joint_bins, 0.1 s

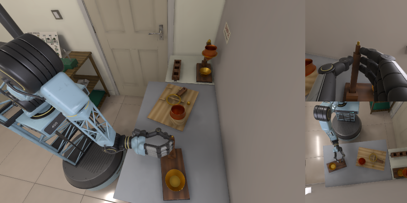R joints 7 49 4 128 -26 -86 86, 793 69 210, 93 36 1, 36 -93 6, 16, tips 0 -19 176, 30 18 178, 0 21 178, -30 19 178. Torso joints 506. Base. Camera 881 -202 846, -30 57 -76, 92 37 -9

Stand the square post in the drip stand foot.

128 129 128 128 128 127 128 2 128 128 128 128 128 128 128 128 128 128 128 128 128 128 128 128
